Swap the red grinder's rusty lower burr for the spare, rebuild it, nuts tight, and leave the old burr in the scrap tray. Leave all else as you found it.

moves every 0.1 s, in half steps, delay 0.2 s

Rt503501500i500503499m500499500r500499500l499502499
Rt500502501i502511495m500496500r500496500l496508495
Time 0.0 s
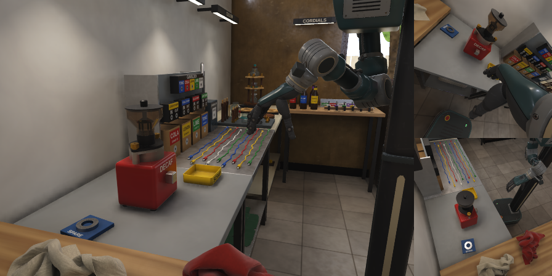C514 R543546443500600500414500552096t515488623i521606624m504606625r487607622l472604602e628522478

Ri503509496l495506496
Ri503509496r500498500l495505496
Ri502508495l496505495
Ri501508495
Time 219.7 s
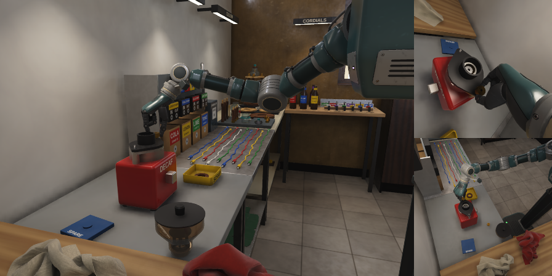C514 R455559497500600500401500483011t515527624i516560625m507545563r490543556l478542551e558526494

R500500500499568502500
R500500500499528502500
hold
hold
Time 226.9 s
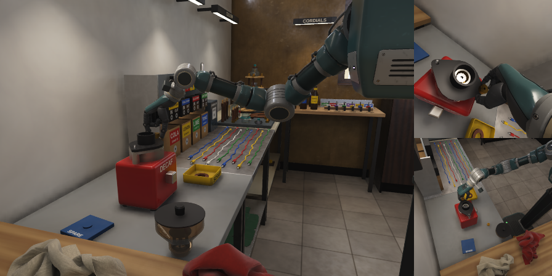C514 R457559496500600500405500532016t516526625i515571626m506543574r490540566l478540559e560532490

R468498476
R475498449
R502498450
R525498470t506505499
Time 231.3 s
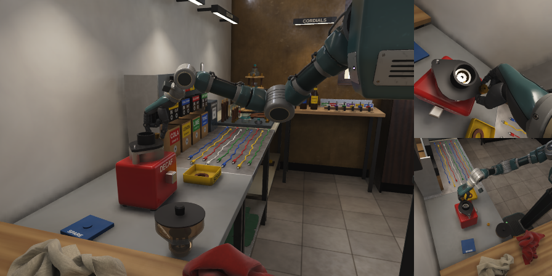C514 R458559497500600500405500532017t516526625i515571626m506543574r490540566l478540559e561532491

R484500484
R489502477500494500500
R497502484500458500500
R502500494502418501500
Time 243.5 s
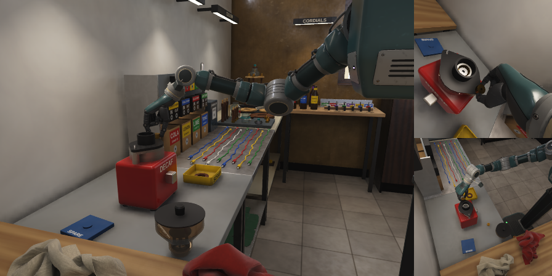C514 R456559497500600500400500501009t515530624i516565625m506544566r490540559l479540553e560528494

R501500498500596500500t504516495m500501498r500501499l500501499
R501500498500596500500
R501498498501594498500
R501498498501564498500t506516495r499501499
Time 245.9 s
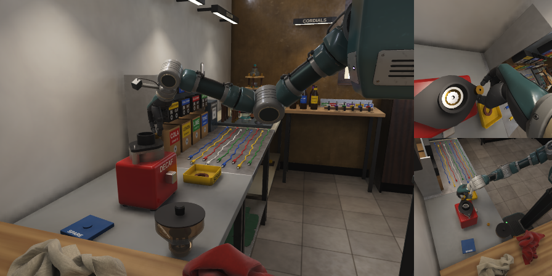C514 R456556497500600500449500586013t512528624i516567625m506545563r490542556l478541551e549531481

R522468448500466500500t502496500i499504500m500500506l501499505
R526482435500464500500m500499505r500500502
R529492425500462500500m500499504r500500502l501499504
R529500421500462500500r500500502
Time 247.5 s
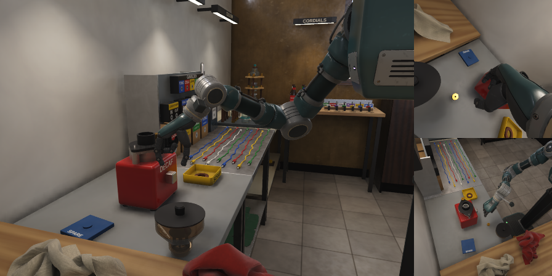C514 R477572442500600500400500503029t515516624i515577625m506543574r490540566l478539560e571546479

R504598487500488500500
R503580491499492502500
R504558495499494502500
R503534499
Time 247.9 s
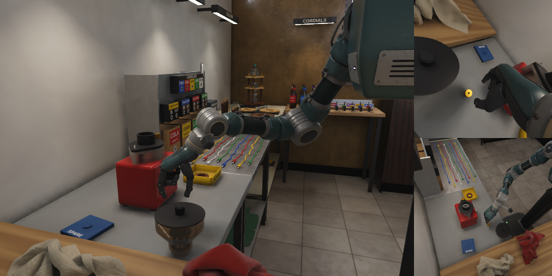C514 R478591439501600500400501493029t515516624i515577625m506543574r490540566l478539560e575549477

R501514498
hold
R501500498
hold
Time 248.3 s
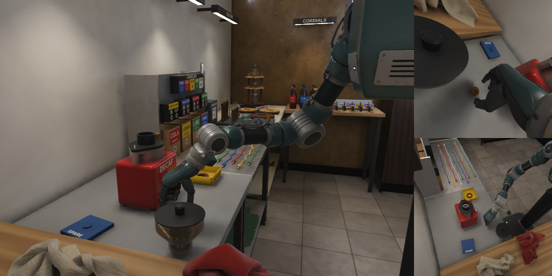C514 R478600438500600500401500490029t515516624i515577625m506543574r490540566l478539560e577550476

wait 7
R501500498
hold
hold
hold
R501518496t500505500i500495500
R499538496
R499542496
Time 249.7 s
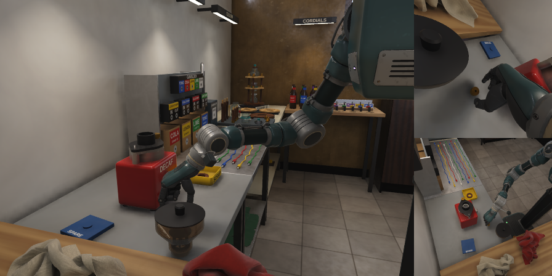C514 R478600438500600500400500490029t515517624i515577625m506543574r490540566l478539560e577551475

R499532496t500503500i500496500
R501518498t500503500i500496500
Ri500496500
Rt500503500i500496500
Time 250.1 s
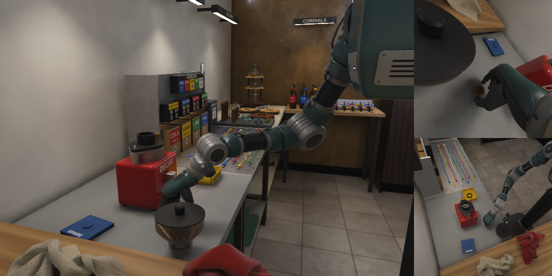C514 R478607438500600500400500490021t515521624i515572625m506543574r490540566l478539560e577552473

Rt500503500i500496500
Rt500503500i500496500
Rt500503500i500495500
Rt500503500i500495500
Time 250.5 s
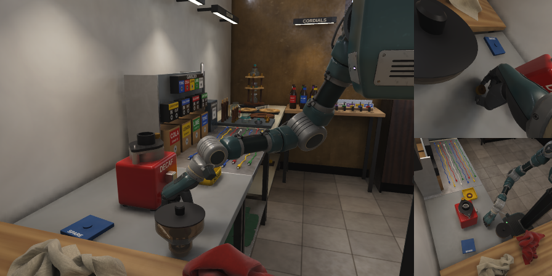C514 R478608438500600500400500490016t515525624i515567625m506543574r490540566l478539560e577552473

Rt500503500i500495500
Rt500501500i500498500
Rt501506499i501494498m500500499r500500499l501500499
Rt501511497i502489496m500500497r500500497l501500497
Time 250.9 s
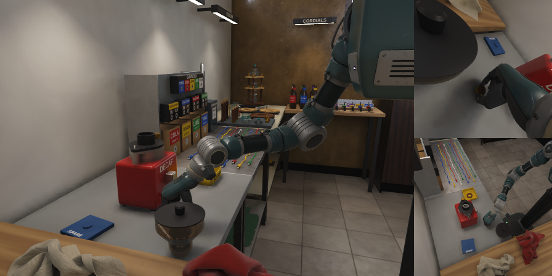C514 R478608438500600500400500490011t515527624i515563626m506543574r490540566l478539560e577552473

Rt501514496i502487495
Rm500500497r500500497l501500497
Rt501514496i502487496m500500497r500500497l501500498
Rm500500497l501500498
R501498498500498500500m500500497r500500497l500500498
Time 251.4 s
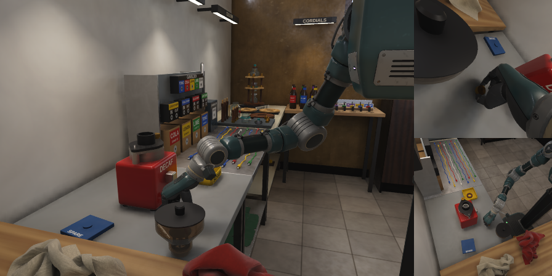C514 R478608438500600500400500490010t515528624i516562625m506543571r490540563l479539557e577552473

hold
Rm500500497r500501497l500500498
R501496498
R501476498m500500497r500501498l500501498
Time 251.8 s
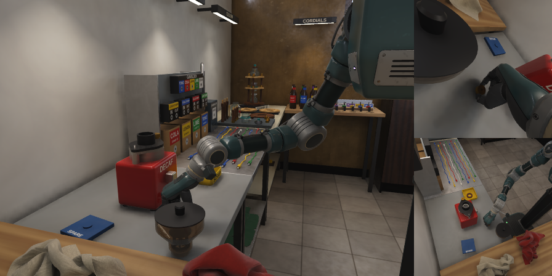C514 R478608438500600500401500489009t515528624i516562625m506544567r490540559l479539554e577552473

R500450500e494486519
R495422503502496501500
R489404507500492500500m500501499r500501499l500501499
R477394518500490500500
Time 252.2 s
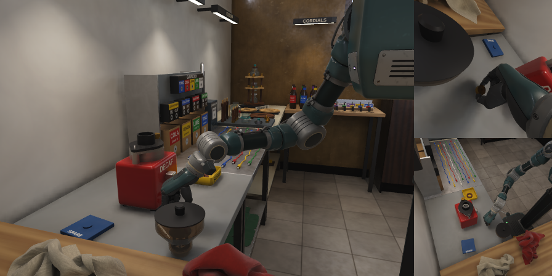C514 R478601438500600500401500489009t515528624i516562625m507544564r490541557l478540552e576549477

R466396525500490500500
R458402530500488500500m500501499r500502499l500501500
R450406536500486500500
R444412542500486500500
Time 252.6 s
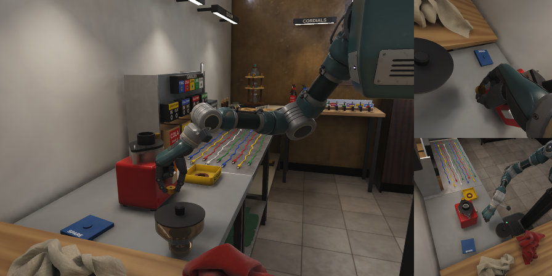C514 R472580443500600500402500482010t515528624i516562625m507545563r490542556l478541551e568542483

R438418547500486500500
R437424548500484500500
R435428548500484500500
R435434548500484500500
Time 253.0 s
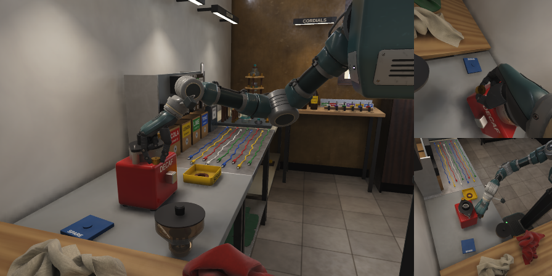C514 R461565451500600500404500473010t515529624i516562625m507545562r490543556l478542551e559534487

R440444545500484500500
R457468532500486500500
R474490521501488503500
R489502507
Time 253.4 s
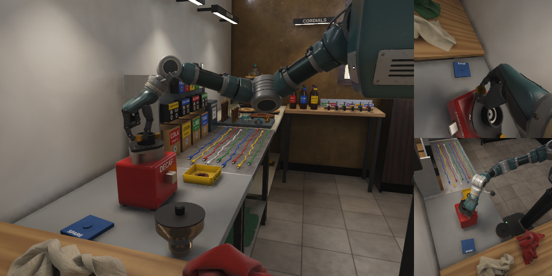C514 R446550463500600500408500461010t515529624i516562625m507545562r490543556l478542551e544521487

hold
R501498498500500500500
hold
R501498498
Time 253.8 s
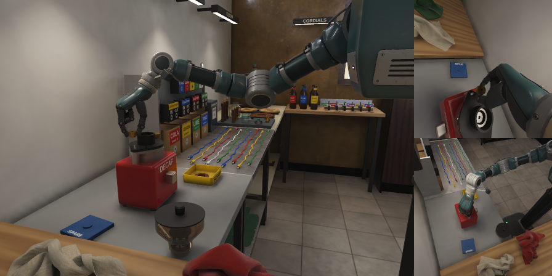C514 R444550465499600500410499457010t515529624i516562625m507545562r490543556l478542551e543520486

hold
hold
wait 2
R505500497
R508502496
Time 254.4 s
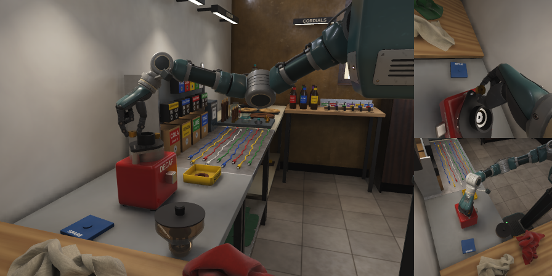C514 R443550465500600500410500457010t515529624i516562625m507545562r490543556l478542551e543520486

R510504497
R507506498
R503510497
R501510496
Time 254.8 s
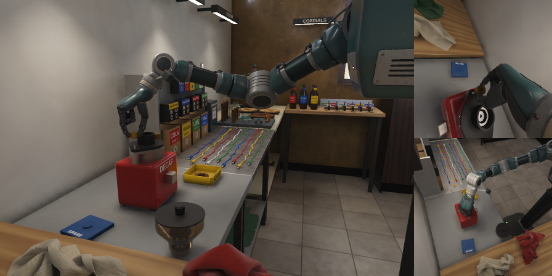C514 R445551465500600500410500457010t515529624i516562625m507545562r490543556l478542551e544520487

R501510496
R501510496
R501512496
R501510496
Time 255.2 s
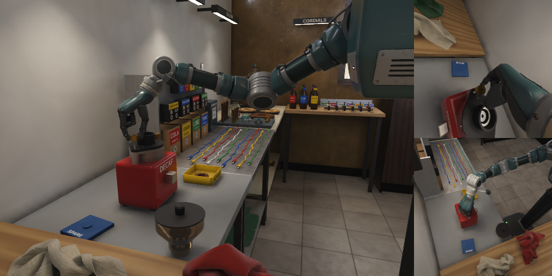C514 R445554465500600500410500457010t515529624i516562625m507545562r490543556l478542551e545521486

R503510499
R503510499
R503510499
R501508496
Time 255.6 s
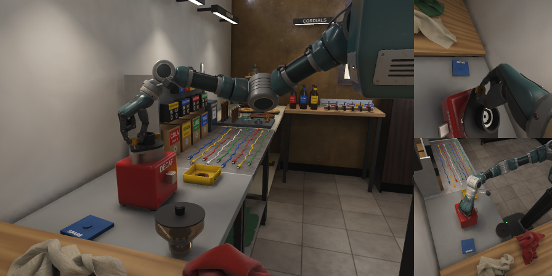C514 R445557465500600500410500457010t515529624i516562625m507545562r490543556l478542551e545523486

R501510496
R501510496t502513497
R501510498
hold
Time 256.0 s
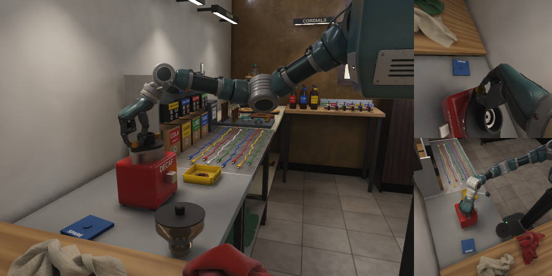C514 R445559465500600500410500457010t515529624i516562625m507545562r490543556l478542551e545523485

R503504497
R501498498
hold
hold
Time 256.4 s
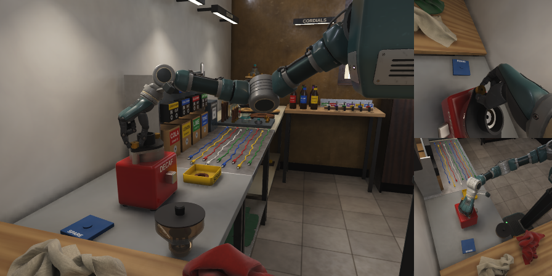C514 R445559465500600500410500457010t516528624i516562625m507545562r490543556l478542551e545523485

R503500497
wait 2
R503500499501544498500e508528482
R504502499501588498500
R504502499500608500500
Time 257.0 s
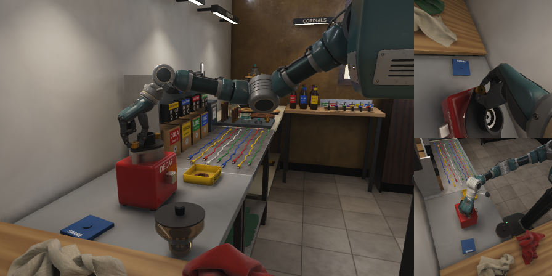C514 R444559465500600500406500467010t516528624i516562625m507545562r490543556l478542551e546525484

R503502499500602500500
R503500499500568500500
hold
hold
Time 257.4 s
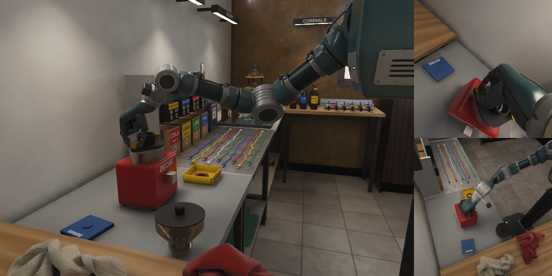C514 R445559465500600499405500531010t515529624i516563625m507545562r490543556l478542551e546532477

hold
Rt501507498i500493498
Rt499500500i500499500
R503498497t500499500i500501500
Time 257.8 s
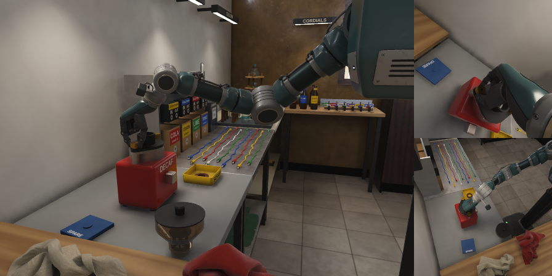C514 R445559465500600500406500533010t516529624i516563625m507545562r490543556l478542551e546532477

R502498494t500498500i501501500
R499498485t500498500i500502500
R494496473t500498500
R503496473t500499500
R515498488i500501500m500499502r500499501l500499501
